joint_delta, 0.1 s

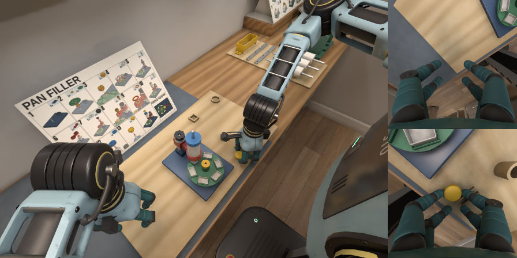R joints 91 31 -122 125 -109 64 -39, 309 -87 31, 0 0 -100, 73 -69 0, 30, tips 18 -22 131, 19 24 131, -19 24 132, -19 -9 131. L joints 83 77 -84 127 -92 91 -80, 380 286 180, 0 1 -100, -64 -77 -1, 40, tips 19 28 131, 19 -28 131, -19 -28 131, -19 28 131. Torso joints 717. Base. Camera 204 262 608, 43 -43 -79, -74 -67 -3

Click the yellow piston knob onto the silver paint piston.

R500500500500500500500494t500504499i500495499m500494499r500505498 L500500500500500500500499t500500500i500500500m500500500r500500500 B500500500
